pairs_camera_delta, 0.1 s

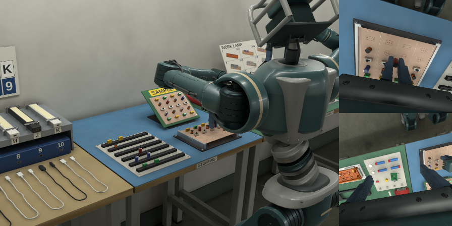R 453 -209 1726, -3 93 37, -77 21 -60, 110. L 183 50 1718, -4 93 36, -77 20 -61, 12. Base. Camera 732, 3 -93 -37

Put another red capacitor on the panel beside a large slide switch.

R: position x=+0 y=+0 z=+0 | L: position x=+16 y=+7 z=+14 rotation rx=+0.4 ry=+0.0 rz=-0.1 grip=-2 | base forward=+0 left=+0 turn_left=+0.0
